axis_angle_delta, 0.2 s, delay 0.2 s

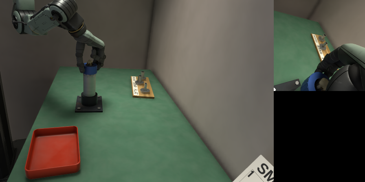R 347 -288 960, 1 0 -100, 86 51 1, 54, tips 19 19 149, 31 91 150, 8 92 150, -13 51 68. Camera 208 -1134 1245, 36 84 -41, 93 -35 10

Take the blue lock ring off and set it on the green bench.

position: 0.0 0.0 0.1; rotation: -0.02 0.22 0.98 2.6; gripper: 3.9; thumb: 0.1 2.7 -0.5; index: -0.2 -1.3 -0.2; middle: 0.0 -1.4 -0.4; ring: 0.0 0.0 0.0
